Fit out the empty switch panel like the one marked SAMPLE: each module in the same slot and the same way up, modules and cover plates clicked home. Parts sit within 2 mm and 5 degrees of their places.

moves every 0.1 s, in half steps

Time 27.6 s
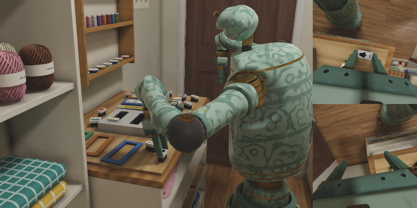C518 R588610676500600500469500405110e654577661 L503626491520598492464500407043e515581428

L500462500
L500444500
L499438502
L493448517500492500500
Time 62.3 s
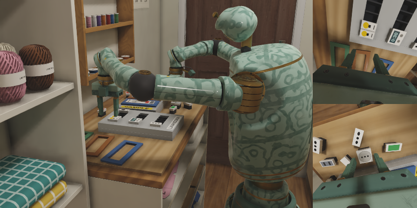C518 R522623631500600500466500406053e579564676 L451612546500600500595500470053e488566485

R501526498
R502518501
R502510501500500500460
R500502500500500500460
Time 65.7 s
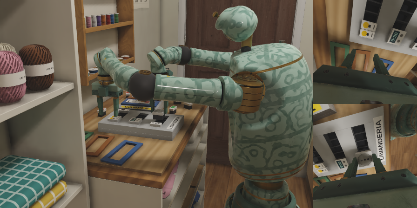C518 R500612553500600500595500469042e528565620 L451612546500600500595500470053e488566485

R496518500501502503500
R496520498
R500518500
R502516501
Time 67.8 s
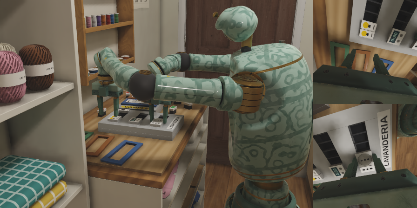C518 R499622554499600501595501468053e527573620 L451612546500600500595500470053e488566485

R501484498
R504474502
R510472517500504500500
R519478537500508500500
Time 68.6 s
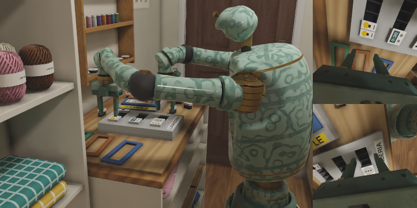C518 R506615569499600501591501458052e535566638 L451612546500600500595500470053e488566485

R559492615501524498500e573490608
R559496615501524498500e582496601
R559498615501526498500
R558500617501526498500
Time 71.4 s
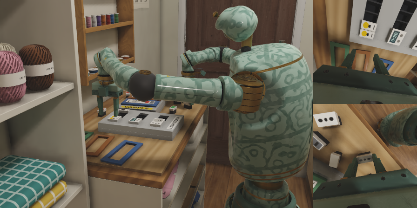C518 R537626628500600500565500424043e588574678 L451612546500600500595500470053e488566485

R500462500
R501446498500500500500
R499438497
R488448488501496498500
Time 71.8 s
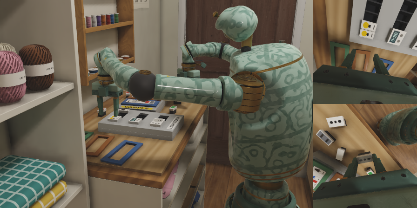C518 R536615627500600500565500424043e588569678 L451612546500600500595500470053e488566485

R476466474500492500500
R455478454500488500500
R438482438500482500500
R423488425500478500500
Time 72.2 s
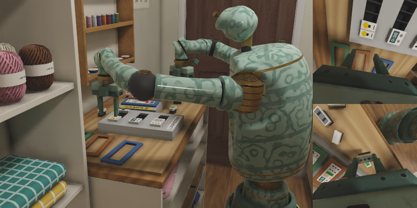C518 R525610617501600500573500431043e573565673 L451612546500600500595500470053e488566485

R420492419499476502500
R417494416499476502500e398504434
R417496416499476502500e405510428
R417500416499476502500
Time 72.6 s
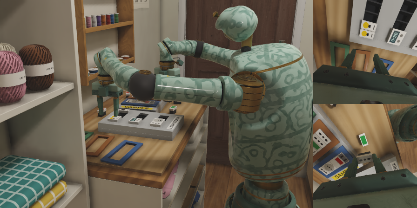C518 R508609600501600501583500445043e552564660 L451612546500600500595500470053e488566485

R417504416499476502500
R414506417498474504500
R416508418497474503500
R425508426498478504500
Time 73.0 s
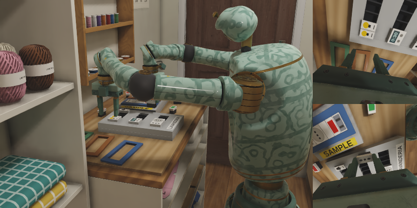C518 R490611582501600500592499461043e536566641 L451612546500600500595500470053e488566485

R438508438499482502500
R456506457499488502500
R474504474499492502500
R488502488
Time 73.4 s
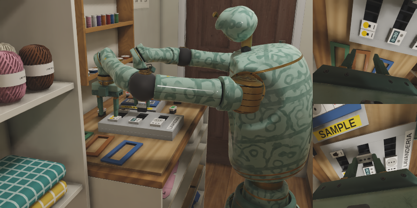C518 R482612574501600500595500468043e530568628 L451612546500600500595500470053e488566485

R497500497
hold
hold
hold
R502508501
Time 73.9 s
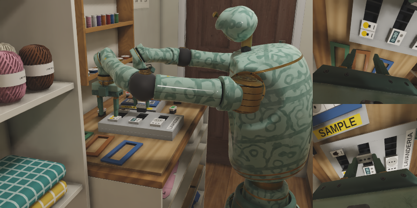C518 R482612574500600500595500468043e530569627 L451612546500600500595500470053e488566485

R502516501501500503500e499518502
R502518501e499520502
R502518501502500501500
R500516500
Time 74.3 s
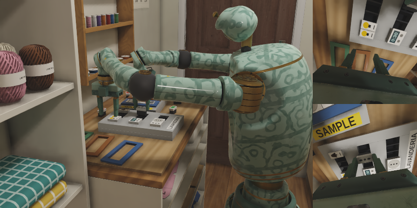C518 R482616574499600501595501468043e530572627 L451612546500600500595500470053e488566485

R500516500
R502520501
R501528503
R500530500
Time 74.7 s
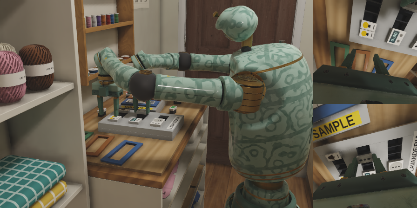C518 R482619574499600501595501469043e530575628 L451612546500600500595500470053e488566485

R500534500
R500532500
R500536500
hold
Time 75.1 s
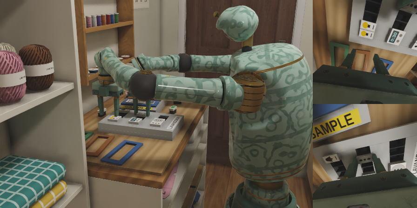C518 R482622574499600501595502468043e530576628 L451612546500600500595500470053e488566485

hold
R500516500
R500504500
R500502500
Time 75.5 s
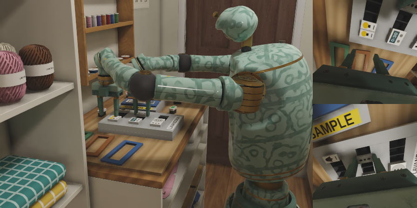C518 R482622574499600501595502468043e530576628 L451612546500600500595500470053e488566485

hold
hold
hold
R500500500500500500510
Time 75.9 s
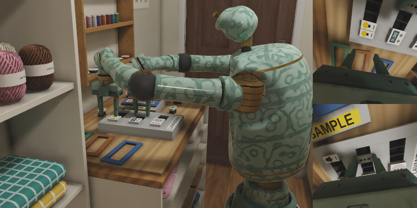C518 R482622574499600501595502468045e530576628 L451612546500600500595500470053e488566485

R500496500
R500484500
R503474503
R511474516500498500500
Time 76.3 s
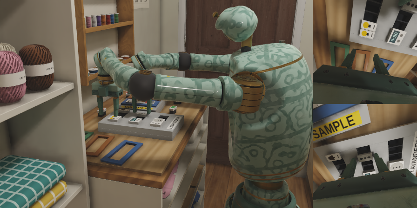C518 R482619575499600501595502469053e530574628 L451612546500600500595500470053e488566485

R522478536500494500500
R536482562498490499500
R550486585498486499500
R561488601501484498500e558506597
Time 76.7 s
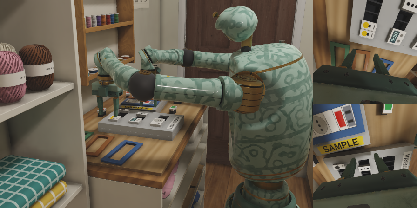C518 R490615589498600500597502476053e536572641 L451612546500600500595500470053e488566485

R566490609501484498500e569510598
R569494613501482498500e579510595
R568496615501482498500e586510588
R568498615501482498500
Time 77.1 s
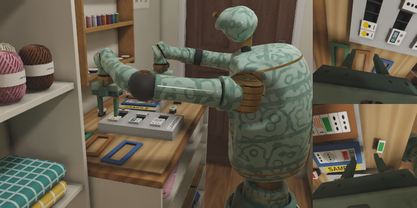C518 R502614610499600500599501487053e552575661 L451612546500600500595500470053e488566485

R569500613501482498500
R569506613501482498500
R567508612501482498500
R561508601501484498500
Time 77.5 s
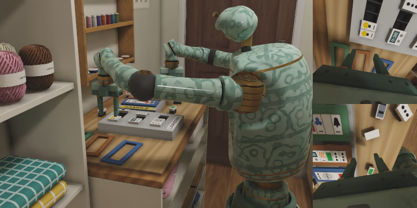C518 R518615636499600500600501501053e574577674 L451612546500600500595500470053e488566485

R552506586501486498500
R535504559501490498500
R522502536501494498500
R511502516
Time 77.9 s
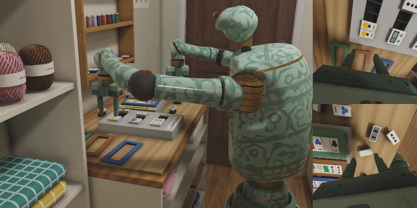C518 R525616647500600500600500508053e587578678 L451612546500600500595500470053e488566485

hold
hold
hold
R503518499
R503538497
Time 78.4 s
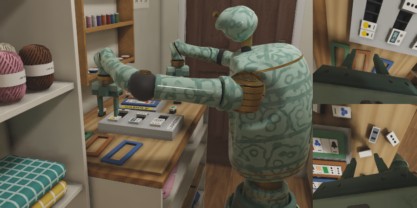C518 R525617647500600500600500508053e588579678 L451612546500600500595500470053e488566485

R503546497
R501540498
R500528500
R502516501499500502460
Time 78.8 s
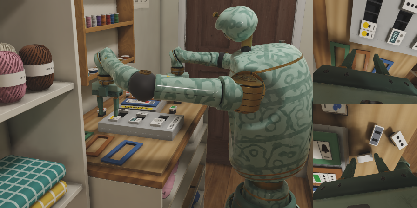C518 R525626647500600500600500508053e589583678 L451612546500600500595500470053e488566485

R503506499499502502460
R503500499500500500460
R501500498500500500490
R500496500500500500490
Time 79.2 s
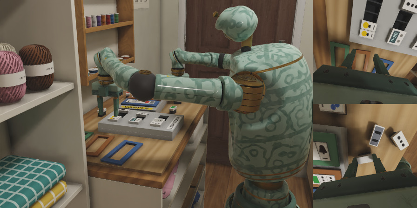C518 R525627647500600500600500507043e590583678 L451612546500600500595500470053e488566485

R500482500500500500490
R500462500
R500446500
R501440498500498500500
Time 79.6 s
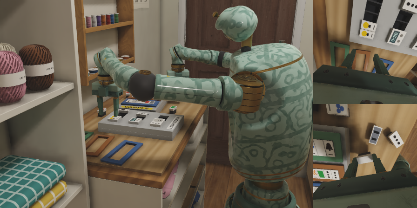C518 R525620647500600500600500507043e589580678 L451612546500600500595500470053e488566485

R498452488500490500500
R496466474500478500500
R489478454500460500500
R485486439500444500500
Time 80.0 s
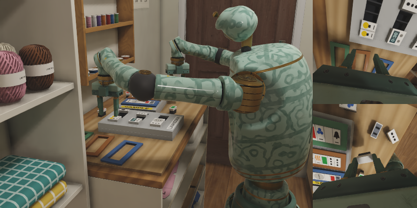C518 R524612642500600500597500523043e584577678 L451612546500600500595500470053e488566485

R481490428500434500500e435512478
R480492421500430500500e432508475
R479494419500428500500e435500474
R480494420499426502500e434492467
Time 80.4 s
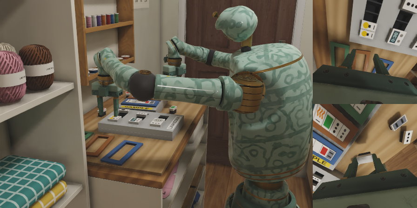C518 R519611626500600501574500568043e570577672 L451612546500600500595500470053e488566485

R480494420497426501500e438496467
R480496421497426501500e437494460
R480498421498428499500e437496455
R480498420499428502500e438496451
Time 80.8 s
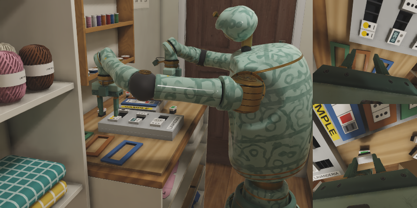C518 R515610609501600500528500596043e556576664 L451612546500600500595500470053e488566485

R480498420499426502500e440500448
R480498420497426501500e441506444
R480500420497426501500e445506441
R478502421497428501500e450506439
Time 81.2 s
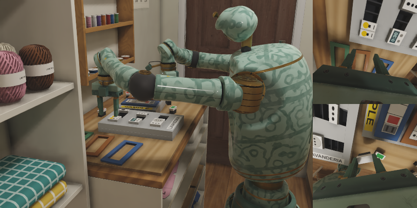C518 R510610592501600500474500597043e544576652 L451612546500600500595500470053e488566485

R478502421499428502500e454504436
R480504420499426502500e457508433
R480506420499426502500e460508430
R480506421497428501500e465512430
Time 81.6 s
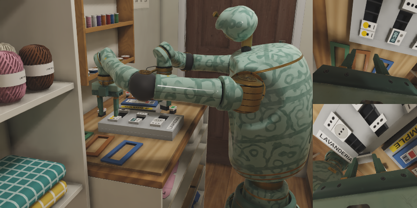C518 R505611575500600500428500570043e534577638 L451612546500600500595500470053e488566485

R483506429497436501500e471508435
R484504441499446502500e478508445
R489502460499460502500
R495502476499476502500
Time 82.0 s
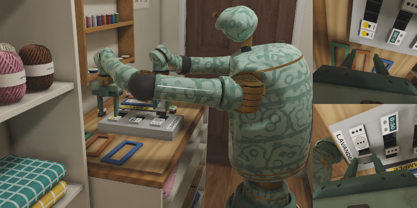C518 R502612562500600500407500536043e529579626 L451612546500600500595500470053e488566485

R498500490499490502500
hold
hold
hold
R504508502
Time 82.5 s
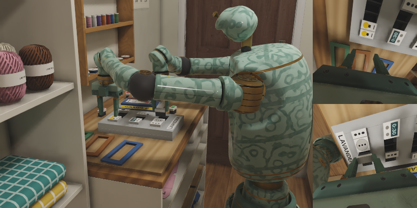C518 R501612561500600500405500532043e529580625 L451612546500600500595500470053e488566485

R504516502502500501500
R504518502
R503516499
R503516499
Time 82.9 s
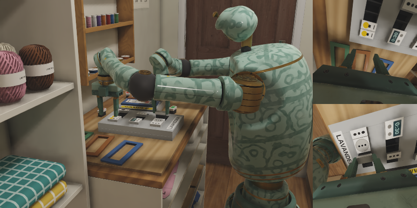C518 R502616561500600501405499532043e529583625 L451612546500600500595500470053e488566485

R502516501
R502520501
R500526500
R502530501
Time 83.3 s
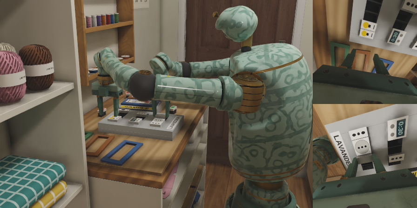C518 R502619561499600501405499532043e530586625 L451612546500600500595500470053e488566485

R502532501
R502532501
R500528500
R500528500
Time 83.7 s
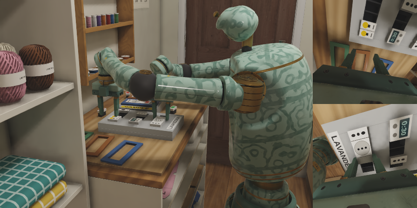C518 R502622561499600501405499532043e530588625 L451611546500600500595500470053e488566485

hold
R502516501
R502506501
R502504501
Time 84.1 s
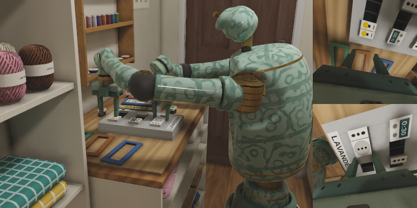C518 R502622561499600501405499532043e530588625 L451612546500600500595500470053e488566485

hold
R500502500
hold
R500502500501500498510 L497500492
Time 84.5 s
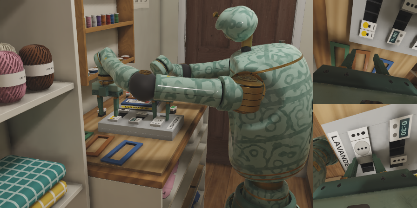C518 R502622561499600501405499532043e530588625 L451612546500600500595500470053e488566485

R500500500 L485496454
R500496500 L473494416
R503482499 L471498407
R503474503 L478504425
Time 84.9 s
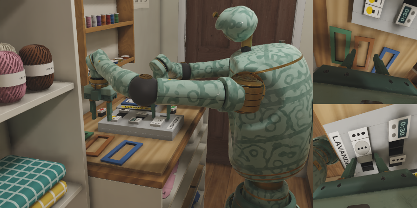C518 R502620561499600501405499531053e530586625 L445611530500600500595500470053e489567475

R509474519500504500500 L488504458
R520480539503508499500
R535484570505514498500
R545486596506518496500
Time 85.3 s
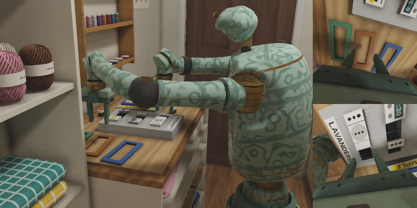C518 R507616572500600503408499539053e532581633 L444612527500600500595500470053e489568471

R555488613506522496500e554478602 L502498501
R560490622506524496500e569480606
R563492626507526494500e580476602
R562494627509526493500e592464599
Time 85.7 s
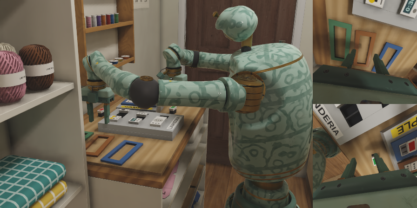C518 R519614597503600507416499554053e546576655 L444612527500600500595500470053e490568472

R562496627508526492500e602466590
R561498625508526492500
R563500626508526492500
R563502626507524494500
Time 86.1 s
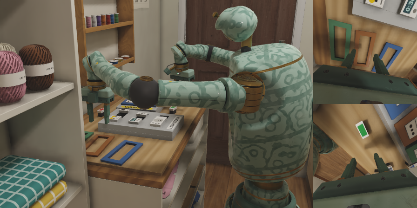C518 R532614624509599510427500569053e569572672 L444612527500600500595500470053e489568472

R563504626507524494500
R560506622508524492500
R554506611506524492500
R548504595505520493500
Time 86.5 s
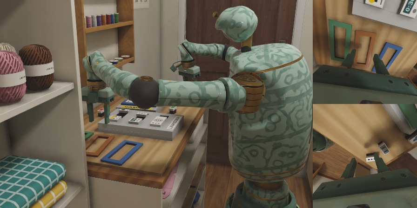C518 R544615648515598510440501580053e594572680 L444612527500600500595500470053e489568472

R534504567504514495500
R521502542503508497500
R508502521
R503500508
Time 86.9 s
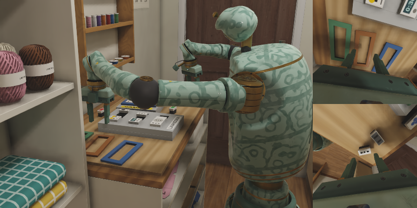C518 R548616656517598511444500583053e603573680 L444612527500600500595500470053e489568472

hold
hold
R504520500
R506538501
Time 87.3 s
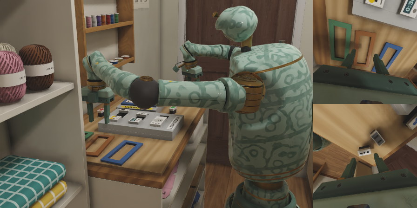C518 R548619656518598511444500583053e603573680 L444612527500600500595500470053e489568472

R506544502
R502538501
R501528498
R501516498500502500460
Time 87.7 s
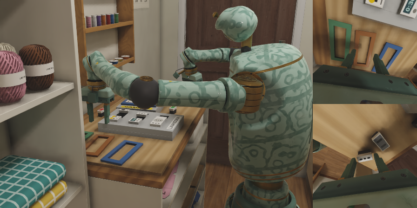C518 R549626656518598511444500583053e604576680 L444612527500600500595500470053e489568472

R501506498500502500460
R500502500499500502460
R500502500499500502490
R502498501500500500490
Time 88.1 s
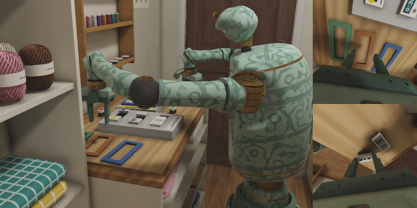C518 R549626656517598511445500583043e605576680 L445612527500600500595500470053e489568472

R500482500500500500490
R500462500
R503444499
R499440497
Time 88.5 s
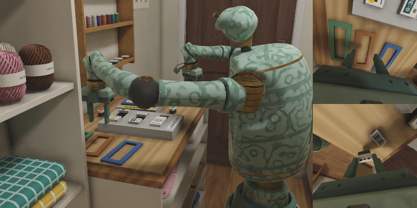C518 R549618656517598511445500583044e605574680 L445612527500600500595500470053e489568472

R489450486501496498500
R475466467501492498500
R455478443500486500500e427470492
R438484423500480500500e406456485
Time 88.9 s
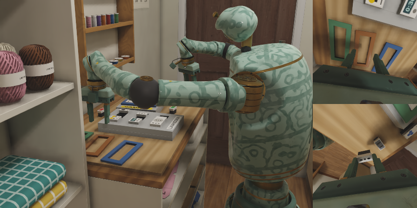C518 R541611647517598513439500579043e595570680 L444612527500600500595500470053e489568472

R424486408500478500500e386456472
R417490401499476502500e378470460
R416494398499474502500e378482449
R416498398497474501500e381490437
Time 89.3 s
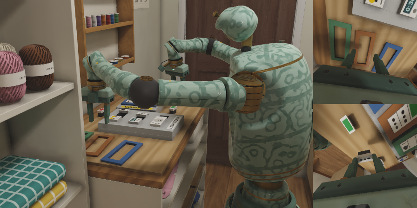C518 R524609627515598516426500567042e570562671 L444612527500600500595500470053e490568472

R414498397497474501500e386496426
R415500395497474501500
R415502395498474504500
R414504397498474504500
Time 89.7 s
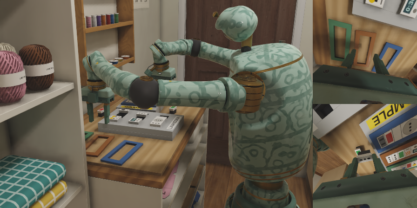C518 R506609606512598518415500552042e547562654 L444612527500600500595500470053e489568472

R414506397497474501500
R416510398497474501500
R423510406498478504500
R437508420498480504500
